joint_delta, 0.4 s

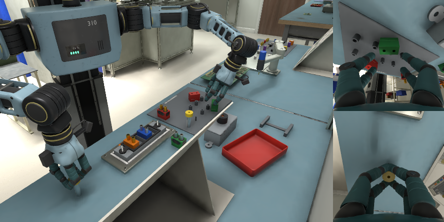R joints 88 44 -93 86 -91 85 -164, 533 -227 59, 0 0 -100, 90 43 0, 0, tips 19 -3 130, 19 4 130, -19 4 130, -19 -2 129. L joints 94 62 -105 78 -64 93 -33, 453 348 67, -32 -29 -90, 68 -73 0, 55, tips 18 36 131, 19 -36 131, -19 -36 131, -19 36 131. Torso joints 681. Base. Camera 997 -270 508, -68 50 -53, 60 80 -2

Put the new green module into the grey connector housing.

Rt500504498i500491495m500494497r500506497 L479493497490497480490489t500494500i500505500m500505500r500495500 B500500500
